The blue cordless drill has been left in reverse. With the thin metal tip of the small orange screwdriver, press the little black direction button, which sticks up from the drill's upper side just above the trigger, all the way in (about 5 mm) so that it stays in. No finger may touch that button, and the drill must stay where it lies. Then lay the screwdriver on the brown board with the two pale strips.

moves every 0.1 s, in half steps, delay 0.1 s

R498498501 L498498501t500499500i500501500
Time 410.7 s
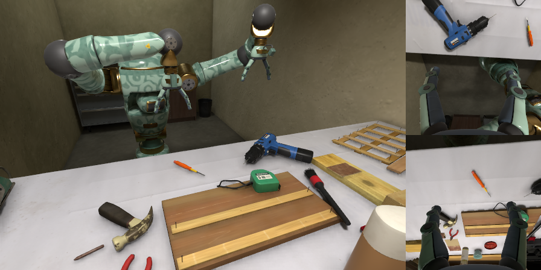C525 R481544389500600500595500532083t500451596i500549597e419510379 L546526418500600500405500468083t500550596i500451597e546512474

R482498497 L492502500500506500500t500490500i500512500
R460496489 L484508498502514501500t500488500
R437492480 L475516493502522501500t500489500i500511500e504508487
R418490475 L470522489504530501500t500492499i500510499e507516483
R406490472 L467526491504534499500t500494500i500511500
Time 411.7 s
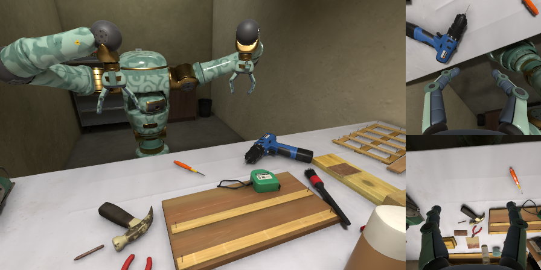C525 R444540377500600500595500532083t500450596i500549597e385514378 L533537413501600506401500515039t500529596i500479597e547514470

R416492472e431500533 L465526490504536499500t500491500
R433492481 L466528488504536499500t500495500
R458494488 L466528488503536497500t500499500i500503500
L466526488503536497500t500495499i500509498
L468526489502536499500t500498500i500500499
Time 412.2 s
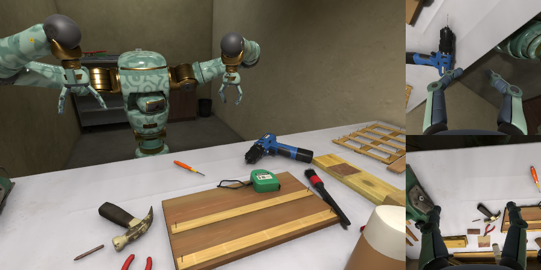C525 R426539371500600500595500533083t500450596i500549597e368515385 L525544410505599509411500545028t500520597i500482597e547513464

R499500502 L467526491502536499500i500498500
L465526490503536497500e492488469
L465526490503536497500e489486466
R499498502 L465526490503536497500
L465526490503536497500
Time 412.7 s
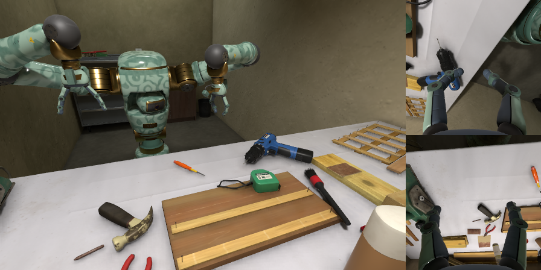C525 R426539371500600500595500532083t500450596i500549597e368516385 L515553407511599509434500575025t500518597i500482597e545510456

L468526489503536497500
L467526491503536497500
L465526490501536496500
L465526490501536496500
L468526489501536496500
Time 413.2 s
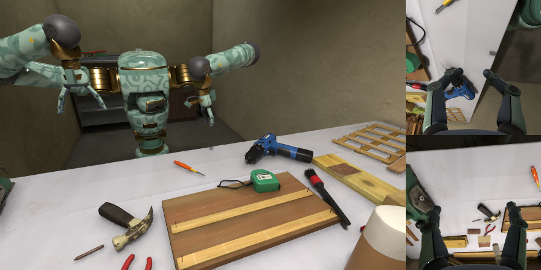C525 R426539371500600500595500532083t500450596i500549597e368516385 L506560403518598507464500593026t500518597i500482597e542509446

L468526489501534496500e480498459
L467526491499534496500e478496461
L465524490499536496500
L467524491499536496500
L467526491499536496500
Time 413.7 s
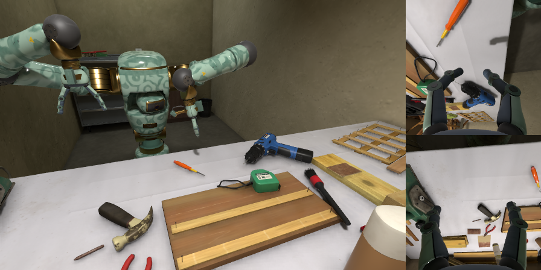C525 R426539371500600500595500532083t500450596i500549597e368515385 L498567400523597501494500600026t500518597i500482597e537509436

L467526491499536496500
L467526491499536496500
L467526491499536496500
L467528491499536496500
L467530491499536496500
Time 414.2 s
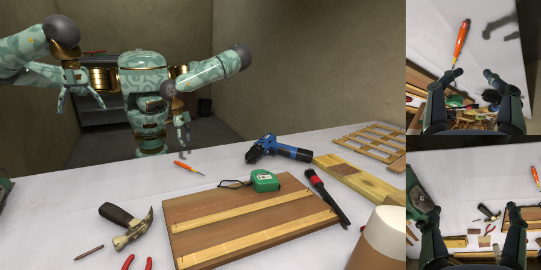C525 R426539371500600500595500532083t500450596i500549597e368515385 L488575396526596491532500595026t500518597i500482597e531511425

L469530491497536497500e473510470
L473526492497530497500
L479518494499524498500
L487512496498516499500
hold
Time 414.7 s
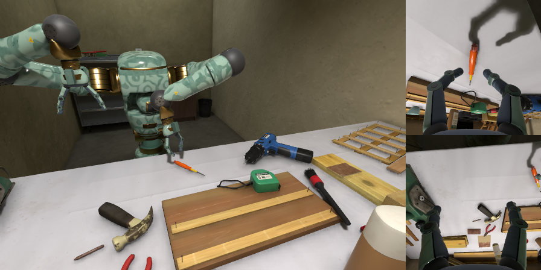C525 R426539371500600500595500532083t500450596i500549597e368516385 L480582393525595482558500582026t500518597i500482597e524514418

hold
L501498502500500500500
hold
hold
R501498504
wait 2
L501500502
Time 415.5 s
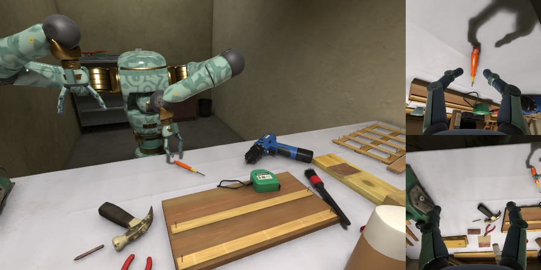C525 R426538371500600500595500532083t500450596i500549597e368515385 L480583393525595482559500581026t500518597i500482597e524515417

L504512499
L509526496
R501498502 L514534496
L514536496
L509528496
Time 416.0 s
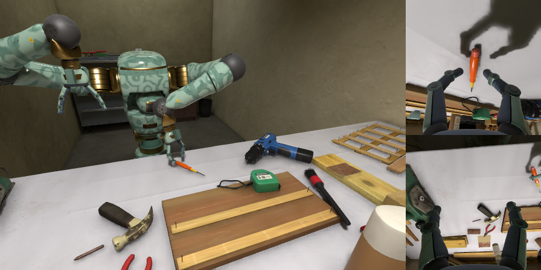C525 R426538371500600500595500532083t500450596i500549597e368515385 L482589392525595482559500581026t500518597i500482597e525518416

L507516498
L502506501
hold
hold
Lt500495500i500505500
hold
